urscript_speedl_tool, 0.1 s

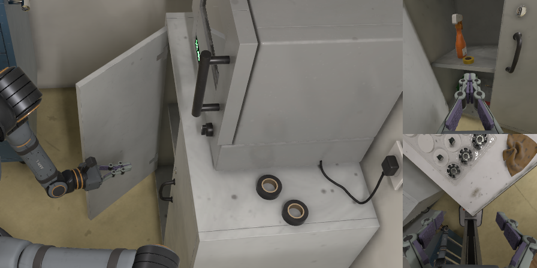R 22 1098 357, 0 100 0, -60 0 -80, 106. L -60 1681 1033, 89 17 43, 42 5 -90, 0. Camera 2231, 9 82 57, 99 -11 0

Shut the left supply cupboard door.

speedl(in_tool([0.000, 0.000, 0.000, 0.00, 0.00, 0.00]), a=5) # right
rq_move(0) # right
speedl(in_tool([0.022, -0.009, -0.234, -0.28, 0.10, 0.02]), a=5) # left
rq_move(255) # left
